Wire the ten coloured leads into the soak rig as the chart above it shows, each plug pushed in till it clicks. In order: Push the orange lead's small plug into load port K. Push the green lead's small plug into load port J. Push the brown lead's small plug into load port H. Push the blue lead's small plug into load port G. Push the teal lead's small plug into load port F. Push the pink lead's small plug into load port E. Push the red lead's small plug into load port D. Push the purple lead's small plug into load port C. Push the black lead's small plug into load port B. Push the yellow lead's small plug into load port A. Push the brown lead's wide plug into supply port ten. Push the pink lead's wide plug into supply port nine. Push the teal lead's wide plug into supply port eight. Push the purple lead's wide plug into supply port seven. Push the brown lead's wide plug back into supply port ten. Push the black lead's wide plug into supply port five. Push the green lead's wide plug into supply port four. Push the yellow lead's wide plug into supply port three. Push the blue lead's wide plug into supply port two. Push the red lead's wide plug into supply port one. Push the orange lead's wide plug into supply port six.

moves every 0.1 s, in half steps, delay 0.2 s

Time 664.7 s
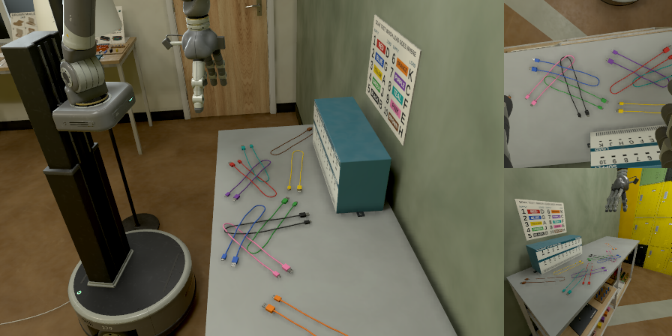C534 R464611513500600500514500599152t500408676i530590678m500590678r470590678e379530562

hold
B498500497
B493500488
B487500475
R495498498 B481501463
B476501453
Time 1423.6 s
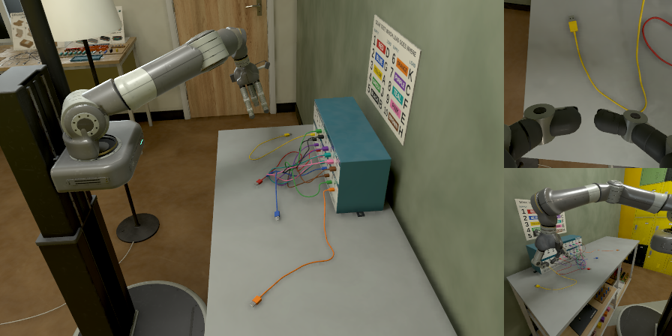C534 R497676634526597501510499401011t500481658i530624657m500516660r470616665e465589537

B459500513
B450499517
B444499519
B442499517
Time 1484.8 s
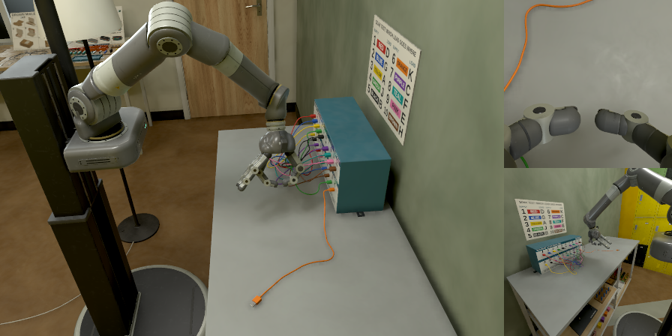C534 R514689499502590456401497490013t500481658i530625657m500517660r470625657e450562489

R483524395504536499500
R483524393504536499500
R483522393504534499500
R483524395502534500500e485528452
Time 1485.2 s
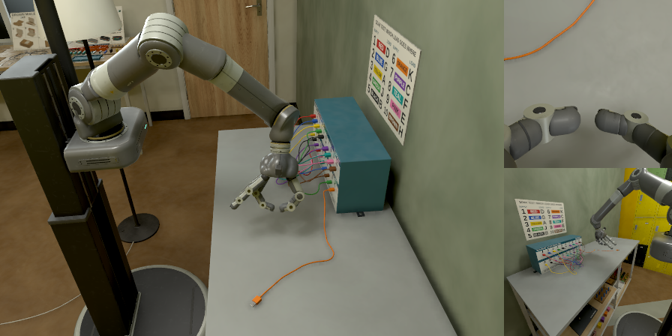C534 R510694476489591460402496518013t500481658i530625657m500517660r470625657e447566479

R483526395502534498500e487534452
R483530395504534497500e488538455
R484534403504532497500e491542459
R485538415502530498500e495548462
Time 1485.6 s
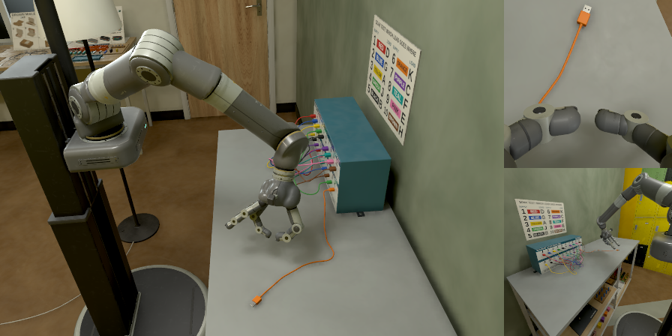C534 R506700452480592466410496543013t500481658i530625657m500517660r470625657e444573469

R487544429502528498500
R492548447502524498500
R496546466500518498500
R497540484500512498500
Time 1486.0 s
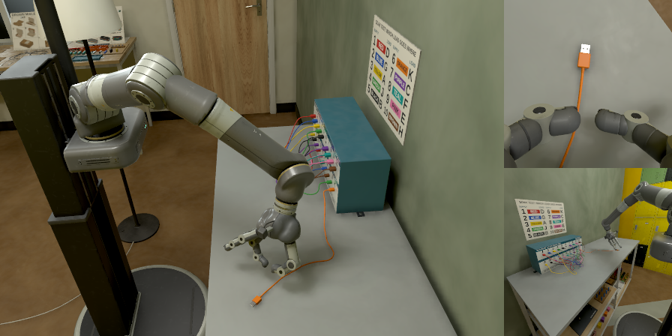C534 R502708433474593475423495564013t500481658i530625657m500517660r470625657e443583460

R499522496
hold
R498500500
hold
